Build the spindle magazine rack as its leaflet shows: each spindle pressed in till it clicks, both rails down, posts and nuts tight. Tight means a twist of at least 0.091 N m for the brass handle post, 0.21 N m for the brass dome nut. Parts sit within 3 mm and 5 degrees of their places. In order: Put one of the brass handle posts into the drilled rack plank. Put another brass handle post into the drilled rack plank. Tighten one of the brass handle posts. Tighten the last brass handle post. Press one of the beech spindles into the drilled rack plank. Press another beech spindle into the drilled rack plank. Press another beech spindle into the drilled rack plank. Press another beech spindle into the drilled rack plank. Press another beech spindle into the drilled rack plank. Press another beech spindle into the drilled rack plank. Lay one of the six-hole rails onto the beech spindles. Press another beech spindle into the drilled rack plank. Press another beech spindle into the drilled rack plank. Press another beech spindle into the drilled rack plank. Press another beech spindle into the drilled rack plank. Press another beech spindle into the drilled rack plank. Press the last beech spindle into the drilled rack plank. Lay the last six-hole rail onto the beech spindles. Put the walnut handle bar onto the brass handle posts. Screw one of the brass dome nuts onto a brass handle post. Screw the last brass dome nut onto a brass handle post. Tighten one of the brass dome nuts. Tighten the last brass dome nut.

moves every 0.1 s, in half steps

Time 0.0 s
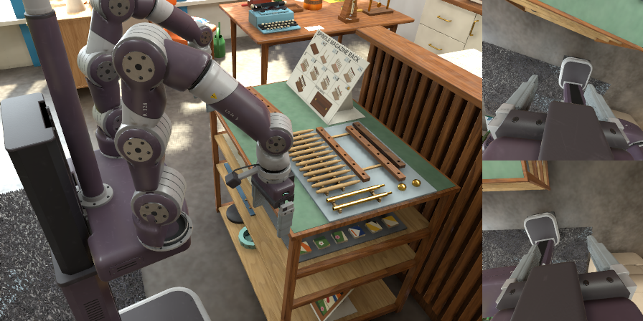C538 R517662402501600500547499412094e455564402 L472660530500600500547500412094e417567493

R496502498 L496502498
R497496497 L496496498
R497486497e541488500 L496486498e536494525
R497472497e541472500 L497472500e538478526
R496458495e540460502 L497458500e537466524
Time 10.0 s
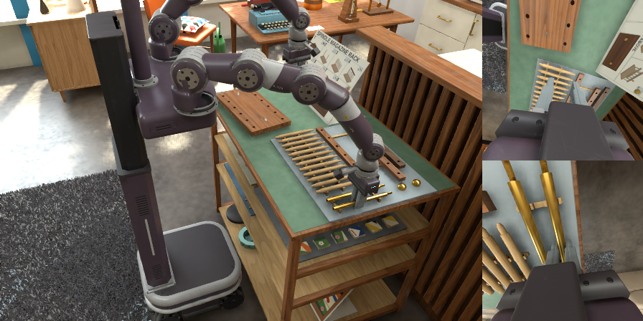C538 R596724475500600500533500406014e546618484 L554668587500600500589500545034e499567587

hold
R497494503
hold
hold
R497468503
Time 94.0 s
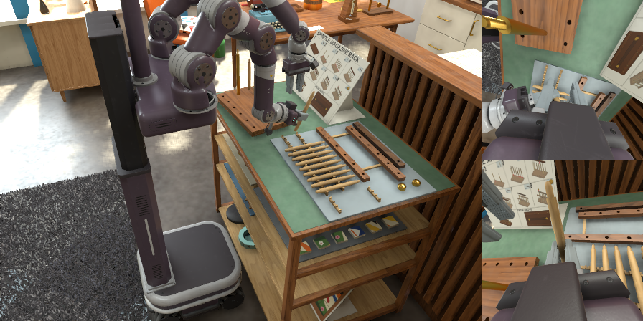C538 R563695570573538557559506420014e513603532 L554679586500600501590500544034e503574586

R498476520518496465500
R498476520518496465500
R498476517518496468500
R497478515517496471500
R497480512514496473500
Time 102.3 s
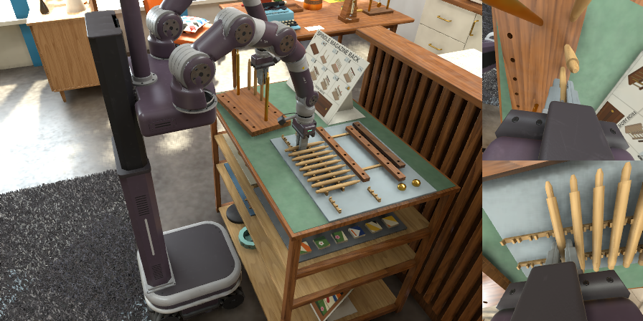C538 R560724551500600500533500406014e530606534 L527697640500600500589500545014e494581621

hold
hold
hold
hold
R501498502
hold
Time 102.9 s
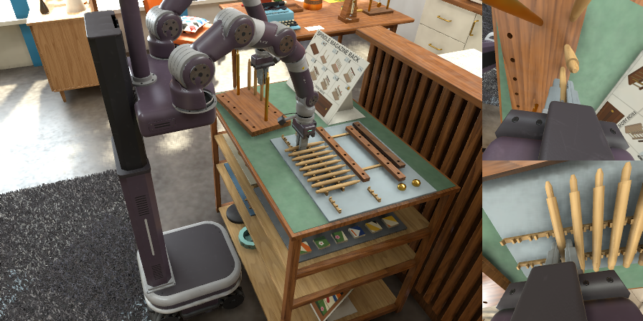C538 R560724551500600500533500406014e530606534 L527697640500600500589500545014e494581621

hold
hold
R501472502 L499506498500500500520
R501448502502500499500 L499496493
R503446503507498487500 L512486473
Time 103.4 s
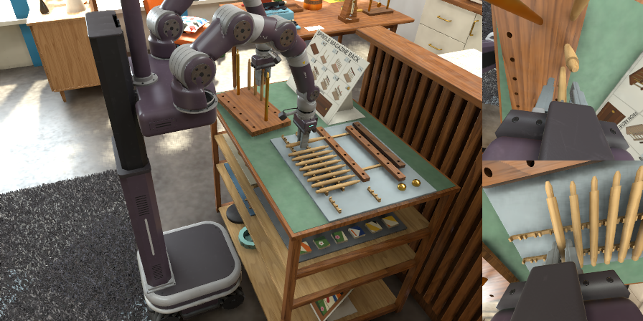C538 R561717552502600501533501406014e529601533 L527698639499600500589501545034e494581621

R503460503516496475500 L523474446
R503470503519494469500 L534464421
R507472505519494467500 L543456409
R508474507517496466500 L547450408
R506472511518494468500e483482495 L547448408e507486467
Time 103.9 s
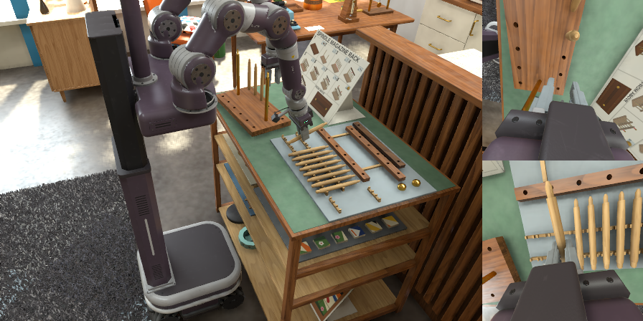C538 R563710554530594517538505408014e523591530 L538687618500600501589500545034e497574608

R504472515518494468500 L546452407
R503472516518494468500 L548458403
R503474516517492466500 L548468397
R502474519518492468500 L550478399
R503474520519492467500 L542490412
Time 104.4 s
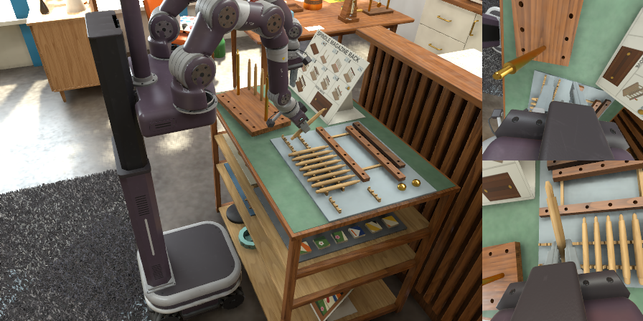C538 R564702559553578534546507412014e519590530 L550679593500600501589500545034e500572592

R502476522519492467500 L535496428
R500476523517492466500 L517498458
R499476524517492466500 L506498485
R497478525519492467500
R498480527519492467500
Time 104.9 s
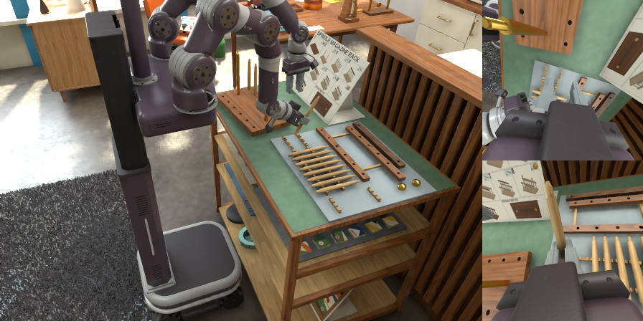C538 R564697565569553549554506416014e516596531 L554679586500600500589500545034e502574587

R498480527519492467500
R497478525519492467500
R496478524519494467500
R496480524519494467500
R496478524518494468500
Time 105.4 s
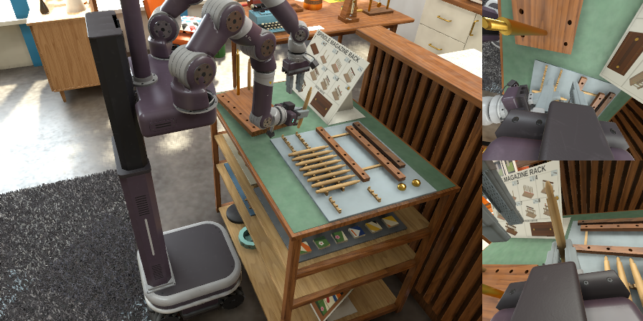C538 R564691571577522560561503421014e514609533 L554679586500600500589500545034e502574587

R494478525518494468500
R493482521517494473500
R494486515514496479500
R495490507507498487500
hold
